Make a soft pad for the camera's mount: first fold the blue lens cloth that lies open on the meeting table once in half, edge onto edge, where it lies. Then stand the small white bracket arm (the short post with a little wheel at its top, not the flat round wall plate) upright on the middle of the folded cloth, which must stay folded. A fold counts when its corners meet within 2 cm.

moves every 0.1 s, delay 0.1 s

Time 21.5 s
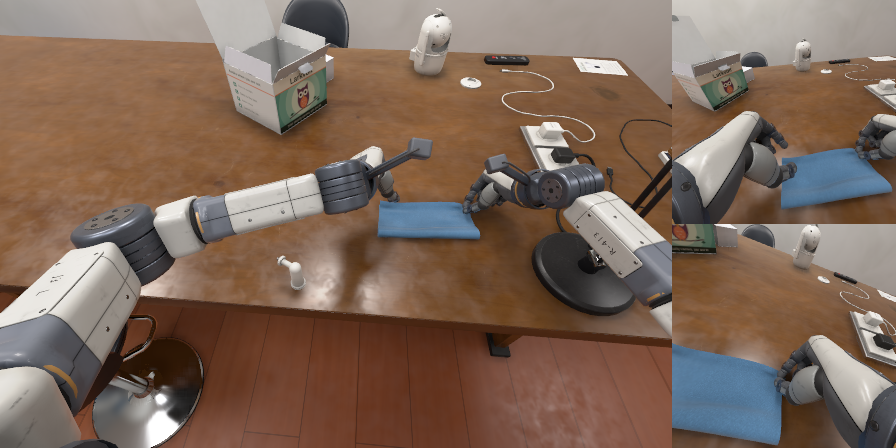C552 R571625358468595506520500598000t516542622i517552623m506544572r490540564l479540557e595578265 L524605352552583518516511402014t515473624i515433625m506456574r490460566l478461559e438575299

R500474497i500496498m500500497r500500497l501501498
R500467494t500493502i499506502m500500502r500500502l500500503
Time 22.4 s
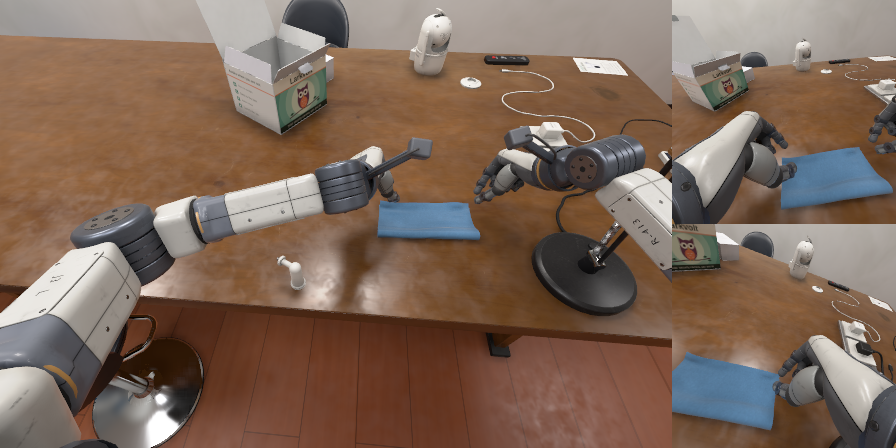C552 R571610355468595507520500598001t515535624i516558625m506544574r490540566l478539559e600573263 L524605352552583518517511402014t515473624i515433626m506456574r490460566l478461559e438575299

Lt501522502i502477502m498484537
Lt501531499i505471500m498452546
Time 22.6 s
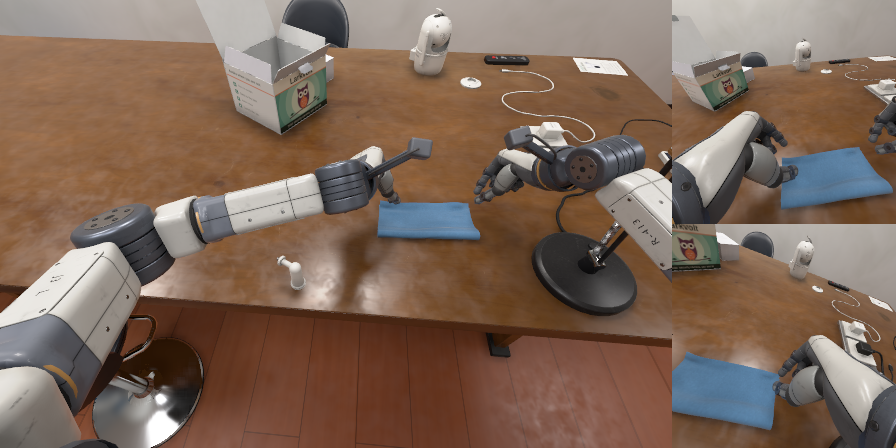C552 R571610354468595507520500598001t515535624i516558625m506544574r490540566l478539560e600573263 L524605352552583518517511402025t514481626i515425627m506457584r490460566l478461559e438575299

Lt501524497i506480498m499442532
Lt500517496i506485496m502456511
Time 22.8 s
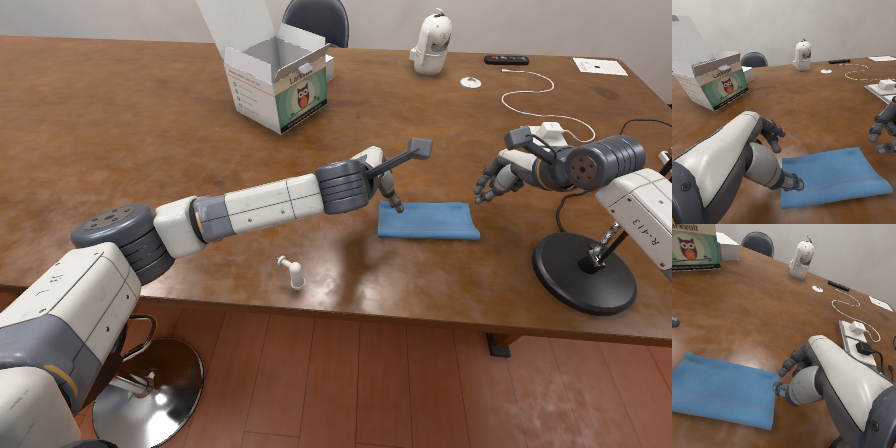C552 R571610354468595507520500598001t515535624i516558625m506544574r490540566l478539560e600573263 L524605352552583518516511402071t515501626i518405627m504425622r490460566l478461559e438575299

Li504491498
Li502496499m502493499
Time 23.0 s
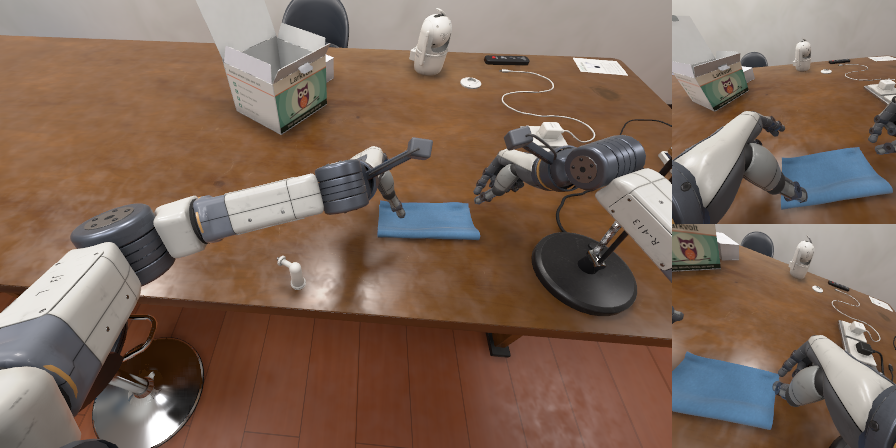C552 R571610354468595507520500598001t515535624i516558625m506544574r490540566l478539560e600573263 L524605352552583518516511402096t515510623i522397625m505397626r490460566l478461559e438575299

Lt500501500i501499500
R500497496 L497499498500501501500t500483501i500516501m500512500
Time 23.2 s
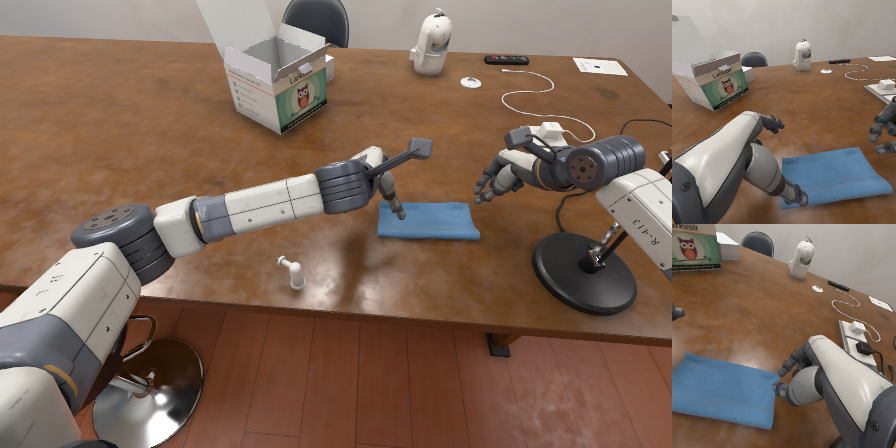C552 R571610354468595507520500598001t515535624i516558625m506544574r490540566l478539560e600573263 L524605352552583518516511402096t515512623i523395624m506394625r490460566l478461559e438575299

R499491490 L493497494500503503500
R499484479 L486494488500506506500t500486500i500512500m500513500
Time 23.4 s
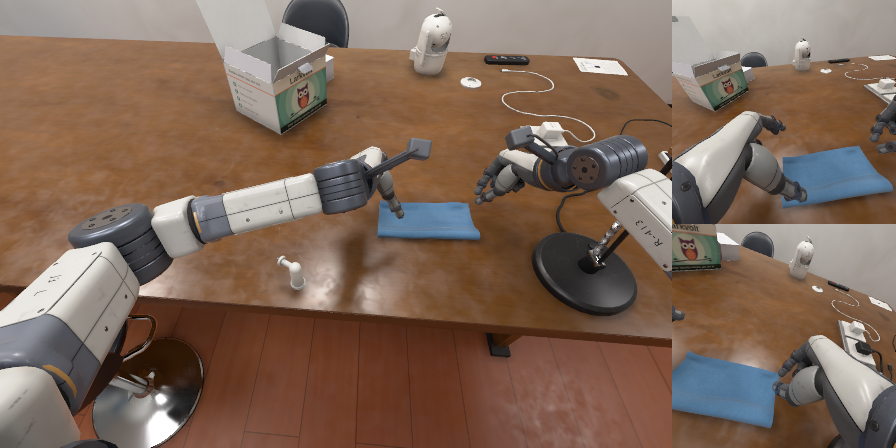C552 R571609353468595507520500598001t515535624i516558625m506544574r490540566l478539560e601572262 L523605352551584518515511402084t515502625i523405626m506401625r490460566l478461559e438575299

R498478467501500499500 L479492483500509509500t500488500i500511500m500512500
R498480457501499498500 L474493478500511511500t500492500i500512500m500512500
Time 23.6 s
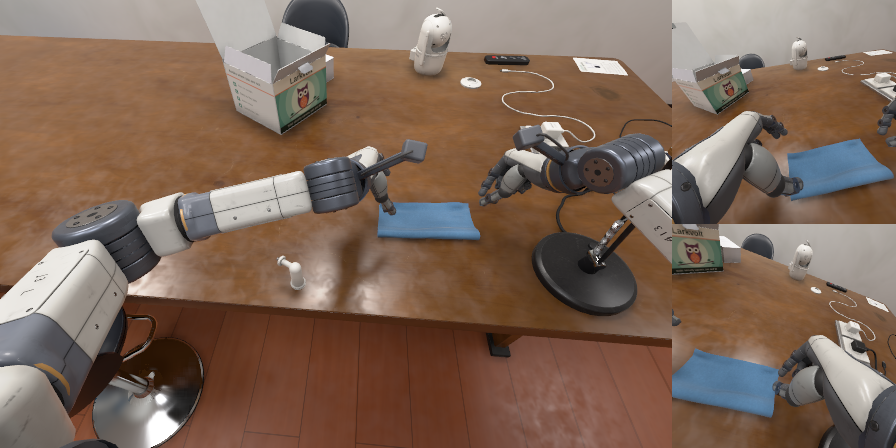C552 R570605348469595507520499598001t515535624i516558625m506544574r490540566l478539560e603571259 L520604349548587515510512401070t515495624i523411625m506409625r490460566l478461559e435574299

R497487450501498497500 L472496476500512511500t500493500i500504500m500511500
R497493445501498496500 L470500475499513512500t500496500i500504500m500505500
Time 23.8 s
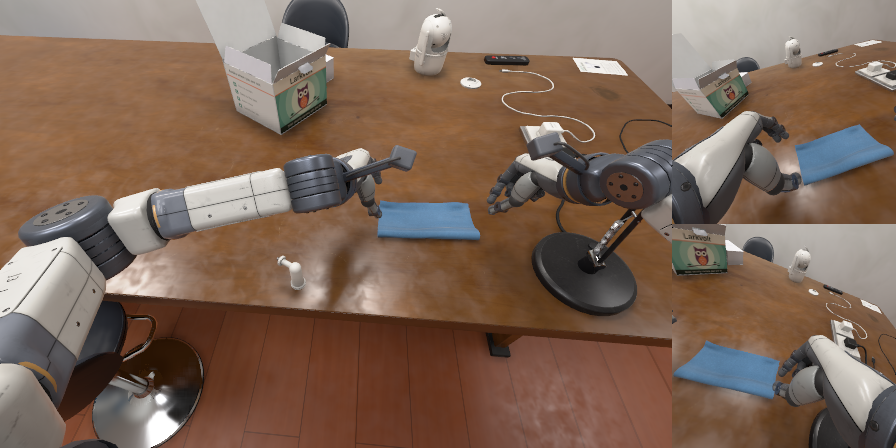C552 R570601338471595508519498598001t515535624i516558625m506544574r490540566l478539560e607566252 L514602343541590512500513401055t515488624i523420625m506417625r490460566l478461559e429571298

R497496445502497496500 L471501476499513512500t500500501i500501500m500500499e472483491
R496497446502497496500 L471502476499512512500t500496500i500505500m500501500r500500499l501500499
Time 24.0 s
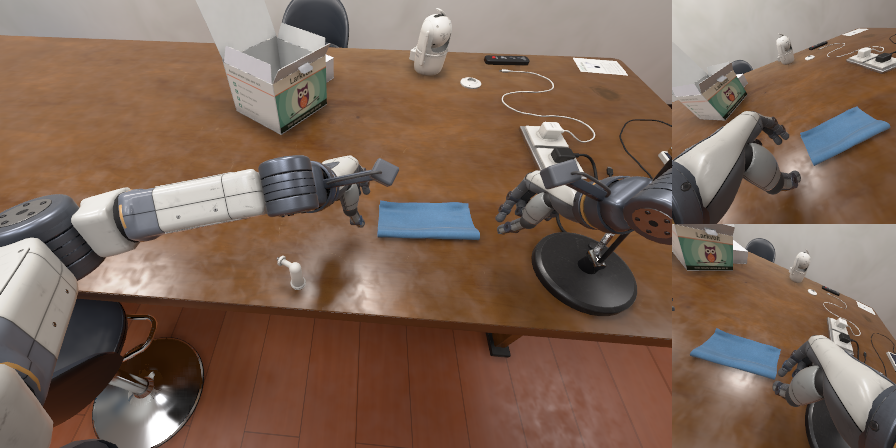C552 R569600326474596509518495598001t515535624i516558625m506544574r490540566l478539560e611559242 L507603338534594507489512401051t515486624i523421626m506420625r490460566l478461559e422568296

R496498448501497496500 L471502475500512513500t500498500i500501500m500502500r500500501l501500500
R496498456501498497500 L470503475500513513500t500495499i500502499m500503500r500499500
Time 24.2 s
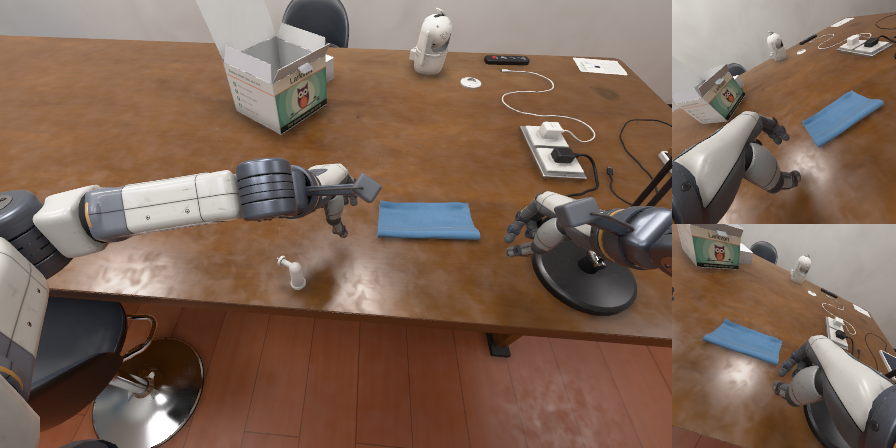C552 R568599315477597510515493599001t515535624i516558625m506544574r490540566l478539560e613547232 L500603332526596504480510403048t515485625i523423626m506420625r490460565l479461559e417565293

R497499468501498498500 L471503475499513513500t499500500i500499500m500501500r500500501
R498499482 L472503476499512512500t500501500
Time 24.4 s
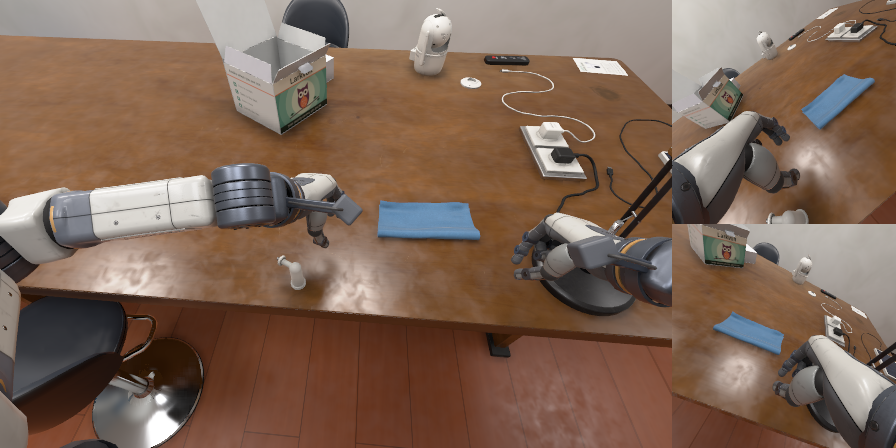C552 R568599306479597511514492599001t515535624i516558625m506544574r490540566l478539560e612535225 L494604327517598503469508405045t515483624i523423625m506422625r490460566l479461559e411562290

R500500493 L474502477499512511500
L478502481499510509500
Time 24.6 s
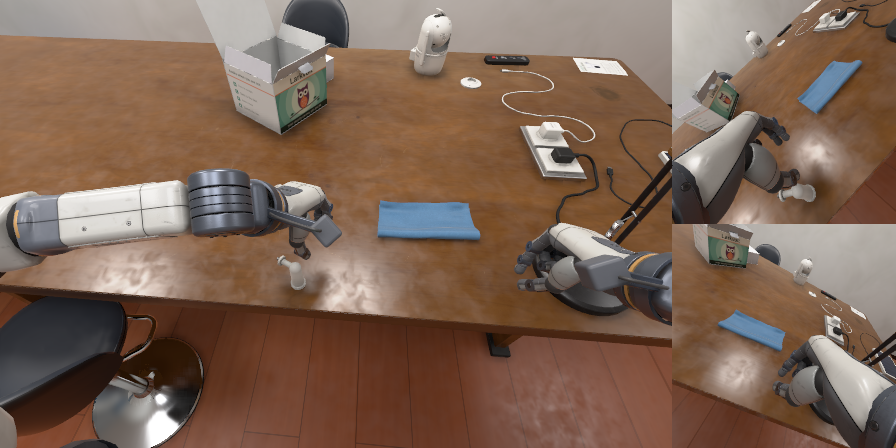C552 R567599303480597511513491599001t515535624i516558625m506544574r490540566l478539560e611530222 L487604322509600501461504408047t515484624i523422625m506422625r490460566l479461559e407560287

L485502487500507507500
R500500500 L491501492500504504500
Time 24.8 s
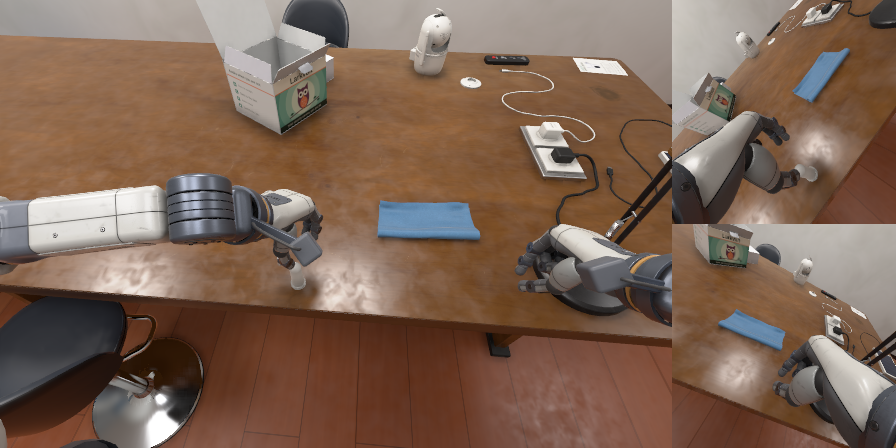C552 R568599303479597511513492599001t515535624i516558625m506544574r490540566l478539560e610530221 L483605318503600500454501411047t515484624i523422626m506422625r490460566l479461559e403558283

hold
hold
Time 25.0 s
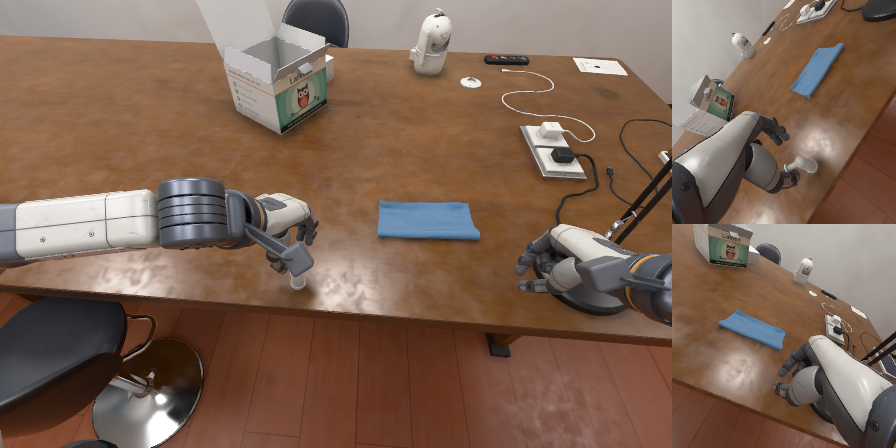C552 R567599303479597511513492599001t515535624i516558625m506544574r490540566l478539560e610530221 L481605316500600500452500412048t515484624i523422626m506422625r490460566l479461559e402557282

hold
hold
L499508498
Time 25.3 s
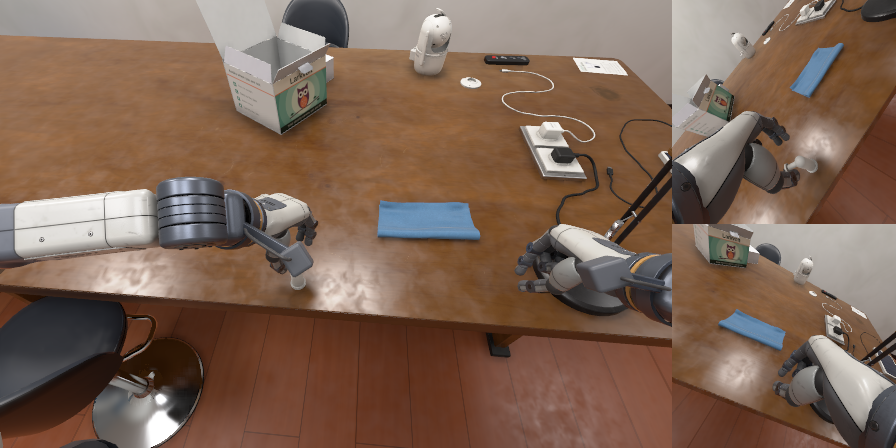C552 R567599303479597511513492599001t515535624i516558625m506544574r490540566l478539560e610530221 L481605316500600500452500412048t515484624i523422626m506422625r490460566l479461559e402557282

L499516496500500501500
L499521497
